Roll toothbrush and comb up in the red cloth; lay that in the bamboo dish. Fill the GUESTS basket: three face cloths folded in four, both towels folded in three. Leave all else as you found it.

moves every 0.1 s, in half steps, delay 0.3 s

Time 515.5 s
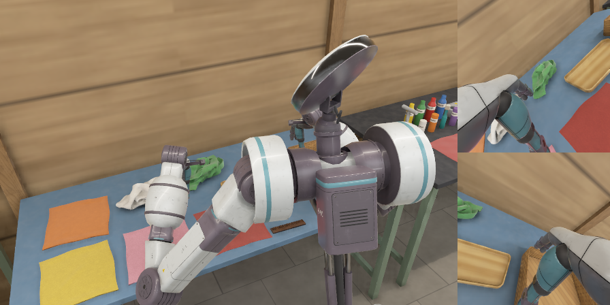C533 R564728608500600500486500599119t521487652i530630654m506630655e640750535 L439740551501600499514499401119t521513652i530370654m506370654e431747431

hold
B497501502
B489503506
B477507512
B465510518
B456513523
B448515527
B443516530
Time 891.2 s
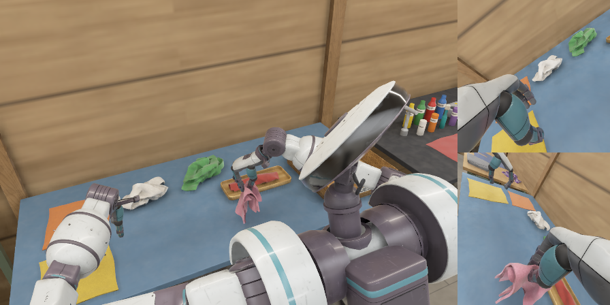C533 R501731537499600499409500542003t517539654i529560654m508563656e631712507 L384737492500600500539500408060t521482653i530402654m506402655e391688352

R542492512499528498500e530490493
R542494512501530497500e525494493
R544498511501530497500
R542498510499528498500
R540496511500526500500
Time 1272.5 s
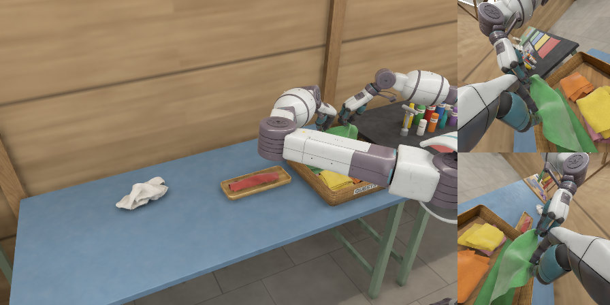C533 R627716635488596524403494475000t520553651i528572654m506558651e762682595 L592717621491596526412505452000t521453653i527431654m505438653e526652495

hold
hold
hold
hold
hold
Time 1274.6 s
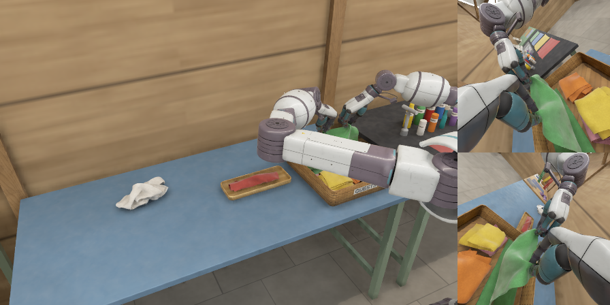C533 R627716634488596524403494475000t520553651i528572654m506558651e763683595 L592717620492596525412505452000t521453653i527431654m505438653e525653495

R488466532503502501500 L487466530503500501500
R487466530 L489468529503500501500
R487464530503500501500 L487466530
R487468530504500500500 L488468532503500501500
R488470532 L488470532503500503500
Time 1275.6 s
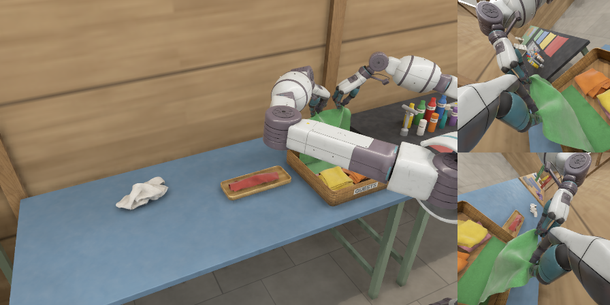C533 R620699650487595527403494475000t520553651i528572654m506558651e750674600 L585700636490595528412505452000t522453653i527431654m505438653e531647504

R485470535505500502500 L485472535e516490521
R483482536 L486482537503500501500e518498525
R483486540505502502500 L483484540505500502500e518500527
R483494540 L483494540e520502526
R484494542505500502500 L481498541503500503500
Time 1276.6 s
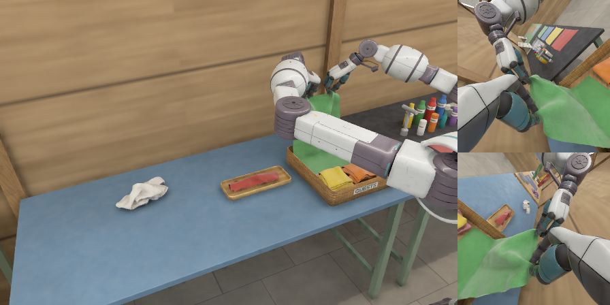C533 R611689670485593533404493474000t520553651i528572654m506558651e734668602 L577690656487593534412506453000t522453653i527431654m505438653e541646517

hold
hold
hold
hold
R503502492 L501502493
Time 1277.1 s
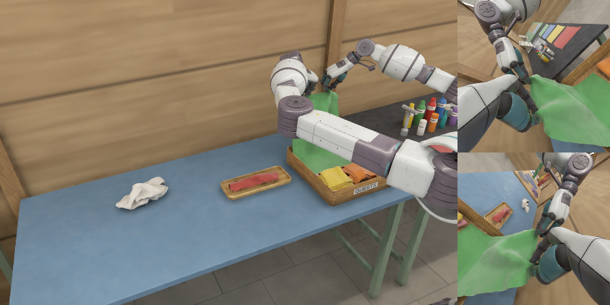C533 R610688674484593535404493474000t520553651i528572654m506558651e730667602 L576690660487593535412505452000t522453653i527431654m505438653e543647521

R506504484498502501500e518500501 L504504485
R510508478497500499500e522502499 L508508479
R513508475497500499500e522506499 L508508474497502499500
R512514473496500500500e525510498 L509512472
R512516473496500500500 L510516474497500497500
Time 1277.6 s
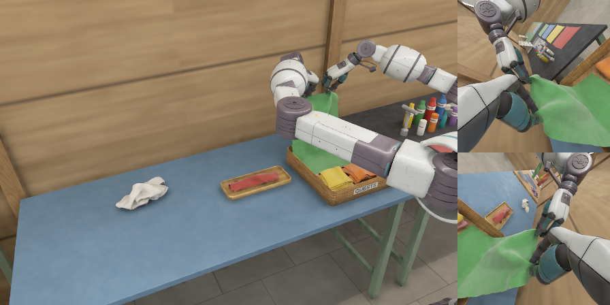C533 R611689672485593534403493475000t520553651i528572654m506558651e732667602 L576690658487593535412505452000t522453653i527431654m505438653e542647519

R512518473 L512518473e484496479
R511516475497500499500 L510516474e485496480
R510518474496500500500 L510514474497500499500
R510520474 L510522474
R511522475497500499500 L511524475497500497500
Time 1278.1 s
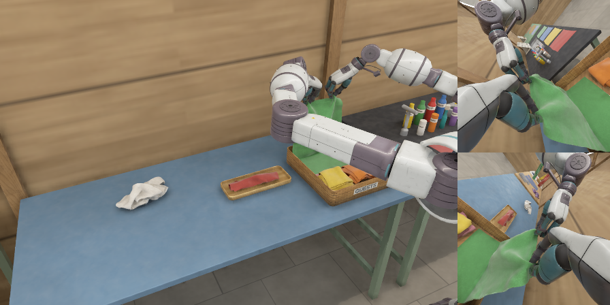C533 R614693664485594532403493475000t520553651i528572654m506558651e739670602 L579694651488593533412505453000t522453653i527431654m505438653e538647514

R510522478497500497500 L510522478
R510524478 L510522478497502499500
R510522478497500499500 L509522476497500499500
R509522476 L509524476497500499500
R507524477497500499500 L510524478497500499500e492502486
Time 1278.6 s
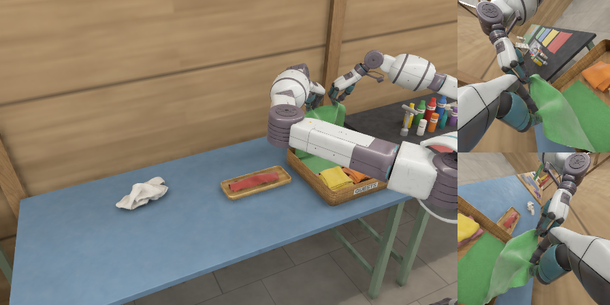C533 R617699658486595529403494475000t520553651i528572654m506558651e745673600 L582700644489594531412505453000t522453653i527431654m505438653e534649509

R510526478 L508526479497500497500e492502486
R510524478497498499500 L508524479
R510524478496500500500 L509526476497500499500
R507522477496500500500 L510522478
R510524478 L510522478497500499500
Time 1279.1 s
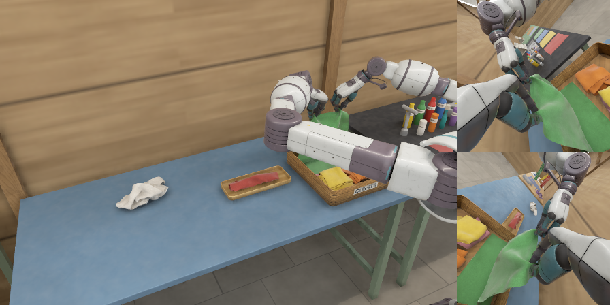C533 R620705651487595528403494476000t520553651i528572654m506558651e750677599 L585707637490595529412505452000t522452653i527431654m505438653e532650506

R510524478499500498500e518504496 L510524478
R510524478497500499500 L508524479497500499500
R509524476 L509524476
R508524479497500499500 L509524476
R508524479 L510524478497500499500e493502490
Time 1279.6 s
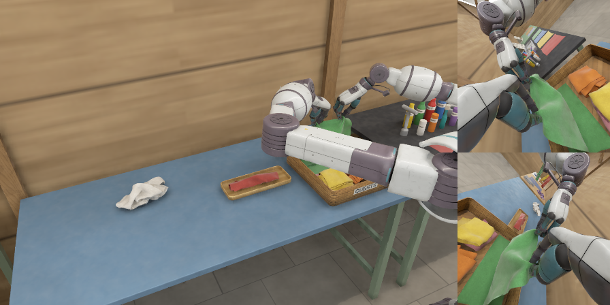C533 R622712645488596526403494476000t520553651i528572654m506558651e754680598 L587714631490596527412505452000t522452653i527431654m505438653e529653502

R510524478 L508524479e493500490
R512524477497500499500 L510522478e494504487
R509520476 L510520478499500498500e494506487
R509522476 L509522476
R511528475 L510530474497502499500
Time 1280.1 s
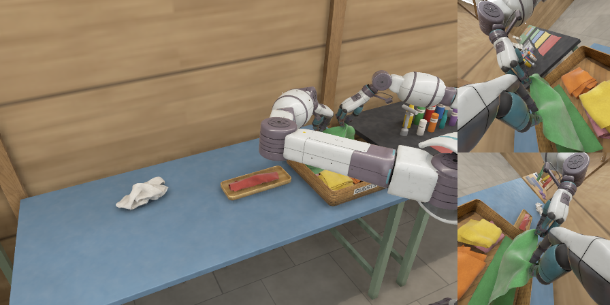C533 R625719639488596524403494476000t520553651i528572654m506558651e759684596 L590721625491596526412504452000t522452653i527431654m505438653e527654499

R509520476497500499500 L510520478
R508522474 L510520478
R511524475 L511522475497500499500
R510518478 L509518476
R509516481 L508516479
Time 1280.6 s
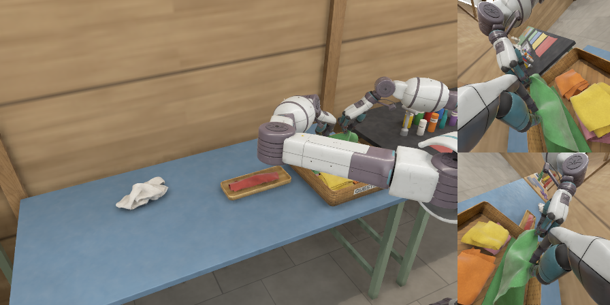C533 R627725632489597522403494476000t520553651i528572654m506558651e763686594 L593726619492596525412505453000t522452653i527431654m505438653e526656495

R505514482 L506514484e497496493
R504510489 L504510489
L502504495
R502502499
hold
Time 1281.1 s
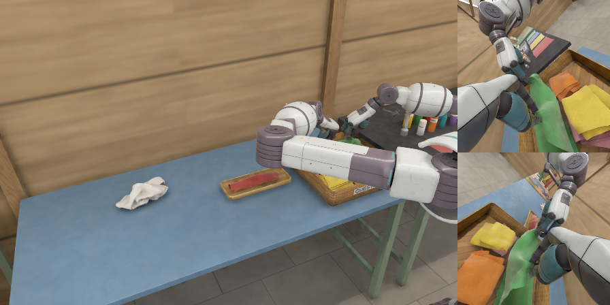C533 R629730627489597522403495476000t520553651i528572654m506558651e767688592 L595731613492597524412504453000t522452653i527431654m505438653e524657492

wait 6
R497504503 L500504504
R496510511499498498500 L498510510499498498500
R494516516 L496516515497498499500
R493518518497500499500 L493518518
R491520519497500499500e485502505 L492518521497500499500
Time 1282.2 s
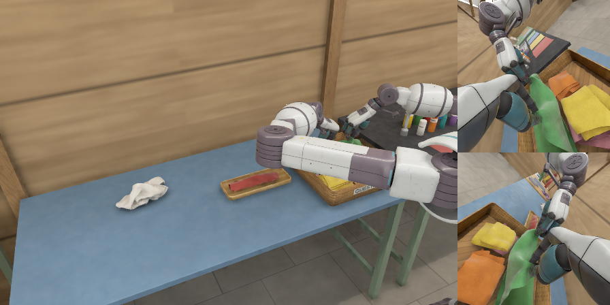C533 R630730627489597522403494476000t520553651i528572654m506558651e767689592 L595732613492597524412504453000t522452653i527431654m505438653e524657492

R492520521e483500505 L492518521
R491518524499500498500 L492518521
R491518524 L490518522500498500500
R490518522 L490518522
R490518522498500501500 L489518525497500499500
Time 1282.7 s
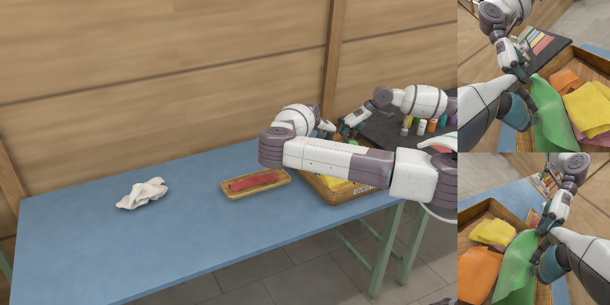C533 R628735632490597520403495475000t520553651i528572654m506558651e763690593 L593737618493597522412504452000t522452653i527431654m505438653e526661496

R491518524 L491518524
R491520524499500498500 L491518524
R490518522499500498500 L491516524500500500500e511506519
R490518522 L488518523
R490518522 L490518522498500501500
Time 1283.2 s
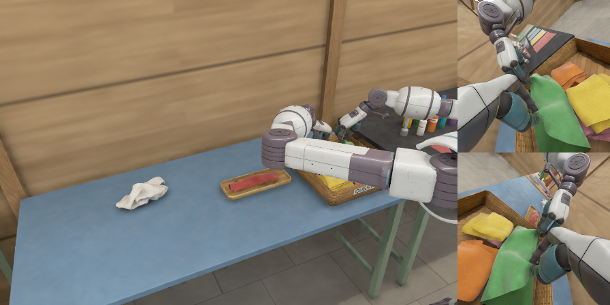C533 R625740638490598519403495475000t520553651i528572654m506558651e758692594 L591742624494598520413504452000t522452653i527431654m505438653e529665501

R491518524499500498500 L490518522
R491520524497500499500 L490520522
R490520522 L490522522499498498500
R492518521e479500503 L491520524
R492518521 L490520522497500499500
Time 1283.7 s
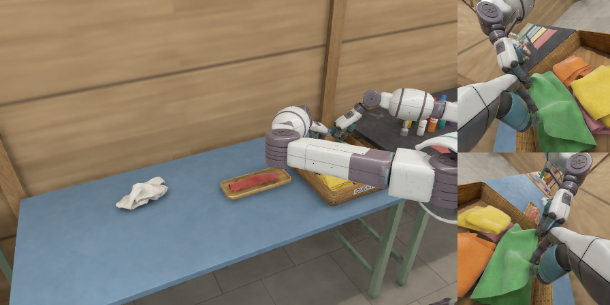C533 R622745644492598517403496475000t520553651i528572654m506558651e751694595 L588746630494598519412504452000t522452653i527431654m505438653e533668506

R490520522499500498500 L492518521
R491524519 L492522521
R491520519 L490522522
R492520521497500499500 L491522519498500501500
R492522521 L491522519497500499500
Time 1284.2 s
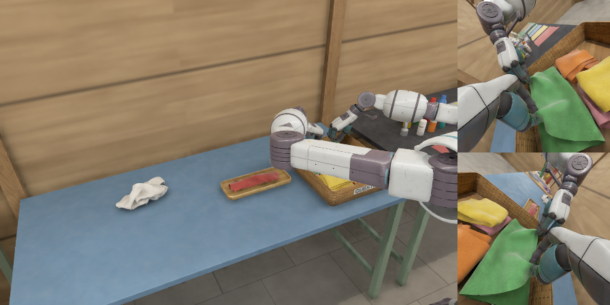C533 R620751650492598516403496475000t520553651i528572654m506558651e745696595 L585752636495598517413504452000t522452653i527431654m505438653e537673511

R491522519497500499500 L491524519497500499500e521512523
R493524518497502499500 L493526518497498499500e520510526
R492524517497502499500 L493522518497498499500
R493524514497500497500 L493524514495500498500
R493518514 L491520515
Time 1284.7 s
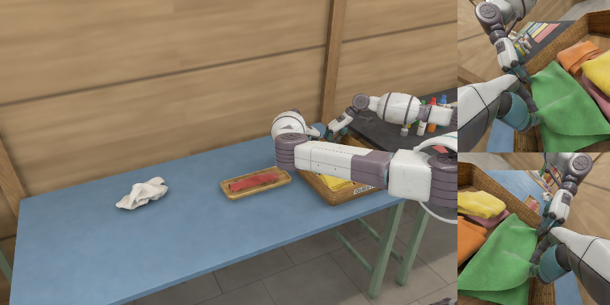C533 R618757656493599513403496475000t520553651i528572654m506558651e737698595 L583759642496599515413504452000t522452653i527431654m505438653e542678517

R496514511499500498500 L496516511497500499500
R499514507497500499500 L496512506
L500504504498500501500
hold
hold
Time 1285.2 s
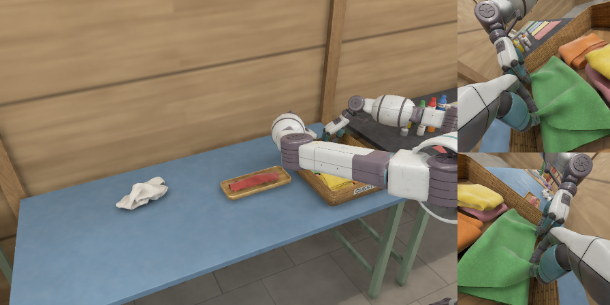C533 R616763660495599510403497475000t520553651i528572654m506558651e730699594 L581764646497599511413503451000t522452653i527431654m505438653e548682522

hold
hold
R503502501t504522490i501482493m501498498 L497502499t503471488i502517493m501506497
R506502504t502502498i502496498m500509501 L495502498t501491495i502502498m501492500
R509502505t501479502i501513500m499525504 L491502495t500515500i502485501m501482501
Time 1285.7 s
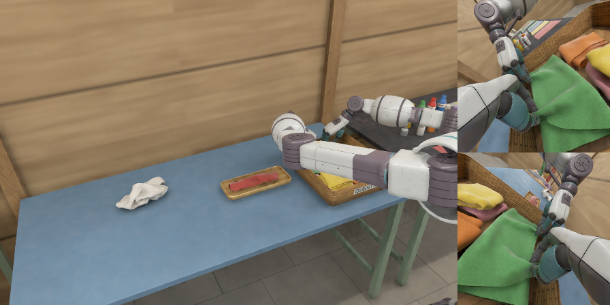C533 R616764660494599509403497475000t520553651i528572654m506558651e729700594 L581765646497599511413503451000t522452653i527431654m505438653e549682523

R510502507t501472502i500518500m499530503 L489502496t498524500i500479500m501476501
R510504507t501470502i500519500m500527502 L489504496t499527501i500478501m500481501
R511504506t500485501i500513500m501517500 L489504496t499514500i500489500m500486500
R511504506t500496500i500503500m500505500 L489504494t500503500i500497500m500493500
R509502505 L489504496i500501500m500497500
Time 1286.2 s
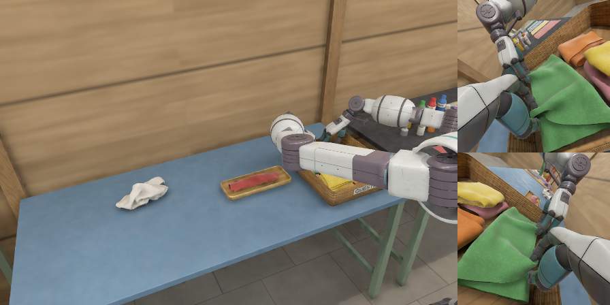C533 R618764661494599509403497475032t522532653i530586654m505584654e729700594 L579765645497599511413503451031t521468653i530415654m506418654e548683522

R506502504t500502500i500497500m500497500 L492504497
R505502502e503492503 L495502498i500501500
R503502501e502492504
hold
hold
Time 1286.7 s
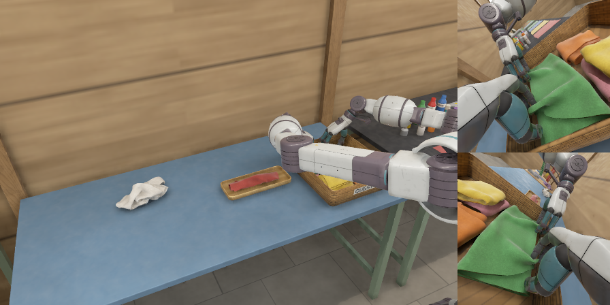C533 R620765662494599509403497475047t522524653i530592654m506592654e730700594 L576766644497599511413503451047t521475653i530408654m506409654e548684521

hold
hold
R503480497 L500482496
R503462492 L503462492e483474490
R503450492 L503450492e480466489
R504458489 L505456491e484474489
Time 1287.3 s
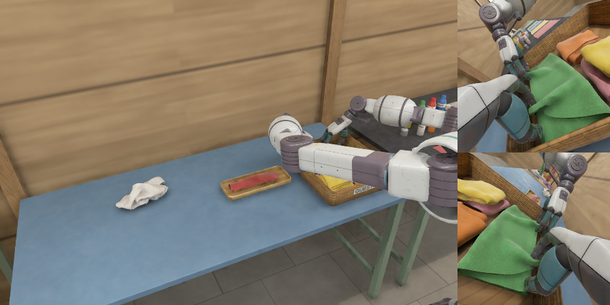C533 R620765663495599509403497475046t522524653i530591654m506591654e731699595 L576766644497599511413503451047t521475653i530408654m506409654e548684521

R502476495 L502476495e490486493
hold
hold
hold
hold
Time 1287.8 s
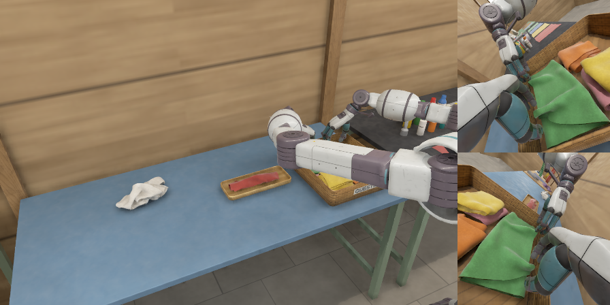C533 R621755660494599510403497475046t522524653i530591654m506591654e735695596 L577756642497599511413503451046t521475653i530409654m506409654e543677518

L501498497
R501498497
hold
hold
hold
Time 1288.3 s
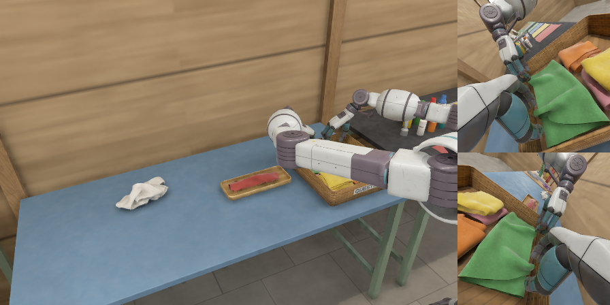C533 R621755661494599509403497475046t522524653i530591654m506591654e735696596 L577756642497599511413503451046t521475653i530409654m506409654e543677519

R502498499500506500500t500503500i500498500m500497500 L502498499502494499500t500497500i500503500m500503500
R503496497503512501500t500504500i500496500m500496500 L501496497504486498500t500495500i500505500m500505500
R504496494504518505500t500504500m500495500 L501494493504480500500
R505496491504522505500t500504500i500496500m500496500 L502494490506476499500t500496500i500505500m500505500
R508496494504524505500t499504500i500497500m500496500 L502492490508474499500t500497500i500504500m500505500
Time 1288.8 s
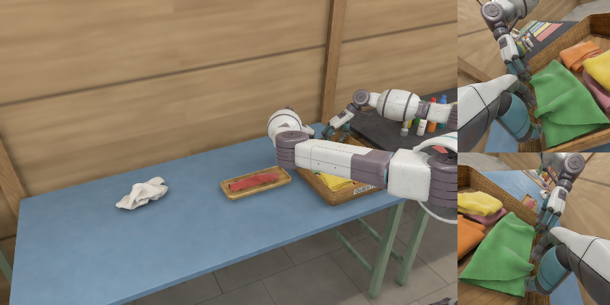C533 R621755661495599510402497478044t522526653i530590654m506590654e736696596 L577756642497599511414503448044t521474653i530410654m506410654e543677518

R504496494505526507500t499504500i500497500m500496500 L503494492508474499500t500497500i500505500m500505500e475472474
R504500494505526507500t500504500i500497500m500496500 L504496494508474499500t500496500i500505500m500505500
R504500494505524507500t500504500i500497500m500496500 L503498492507472497500t500496500i500505500m500505500
R505498496503526507500t500504500i500497500m500496500 L505500491507472497500t500496500i500505500m500505500
R505498496503526507500t500504500i500497500m500496500e530498493 L504498494508474499500t500496500i500505500m500505500
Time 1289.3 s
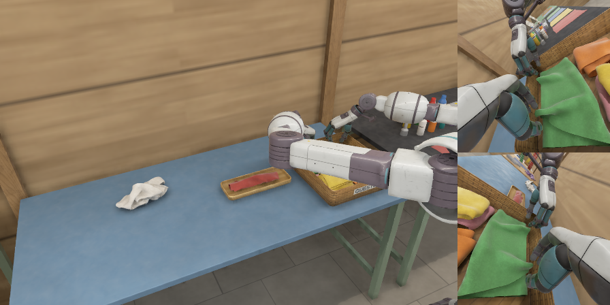C533 R622754659493599515400493500032t521532653i530585654m506583654e746696595 L577755640494598516429507430030t522468653i530417654m506418654e536672510

R503500497505526507500t500504500i500497500m500495500 L504500494507474497500t500496500i500505500m500505500
R503500497506524508500t500504500i500497500m500495500 L504500494507474497500t500496500i500505500m500505500
R503502497504524509500t500504500i500497500m500495500 L502502495507474497500t500496500i500505500m500505500e491510484
R501502497503526507500t500504500i500497500m500495500 L502498499507472497500t500496500i500504500
R497502497503526507500t500505500i500497500 L499502498507472497500t500495500
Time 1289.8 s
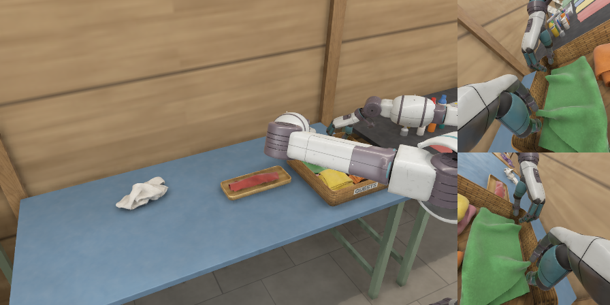C533 R623753658491597521404486524021t522537653i530580654m506576654e754696593 L578755639492597521450514415017t522463653i530425655m506426654e533661507

R499504498503526507500t500505500i500496500 L497502499509472496500t500495500
R500504500504528509500 L500504500509472496500t500499500i500501500
R499508498504526509500i500496500 L502506499509472496500t500495498i500504498m500502499
R500508500504526509500i500496500 L500508500511472495500t499500500i500501500m499500500
R500508500504526509500i500496500 L500508500511474495500t499499500i500499500m500499500
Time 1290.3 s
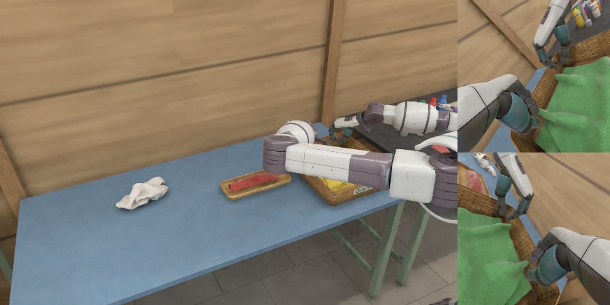C533 R624754658490596525414478546009t522544653i530575654m506571654e758702590 L578755638489596525474522406006t522456653i530430655m506430654e530671501

R500512500505528511500t500503499i500500499m500499500e495540483 L502510499509474496500e507548490
R498512501503528512500t500501500i500500501e492540482 L502512499509474496500e509544496
R500512500502524510500t500501499i501500500m499500500 L503514501508476494500e511544495
R498510501503520507500t500504499i500497500m500499500 L503510501508478494500e511540495
R498510501502516505500t500499500i500498500m500501500 L502510499507482497500e510530498
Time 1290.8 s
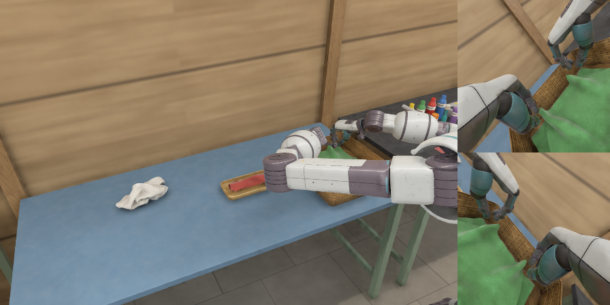C533 R623756658487594531431469566004t522546653i530571654m506570654e757713585 L579757638487594531499531405005t521455653i530430654m506429654e531686497

R500508500502514505500 L502508499505488498500
L501502502504494498500
R500502500
hold
Rm500499500
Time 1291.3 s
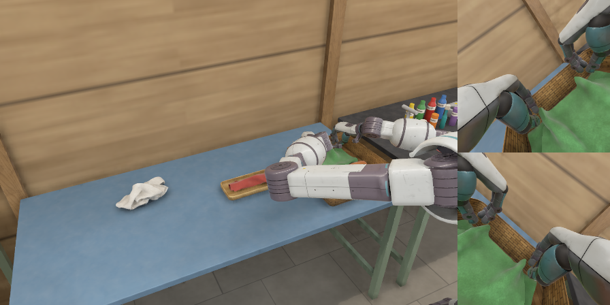C533 R623758659485593534446463576003t522546653i530570655m506571654e755721580 L579759638487593535516536408005t521455653i530430654m506429654e534695496

hold
hold
R500502500
R498502501
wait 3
R501500497499506503500 L498500496500494500500
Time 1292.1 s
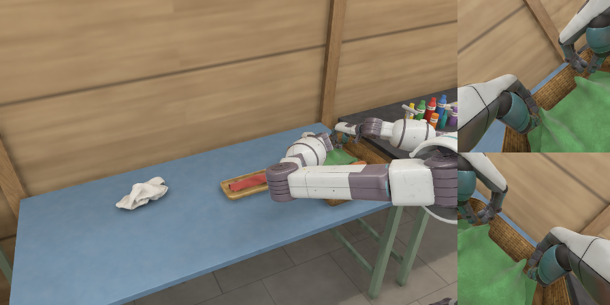C533 R623758659486593535445463575004t522546653i530570655m506570654e754722580 L579759638486593535516537408005t521455653i530430654m506429654e534695496

R502502495497512503500 L497502493501488497500
R502506490498516505500 L496504491502484495500
R502508490499518507500 L495508489504480494500
R502520490497520508500 L497522488504480494500
R500530491496518506500 L498530490502482495500
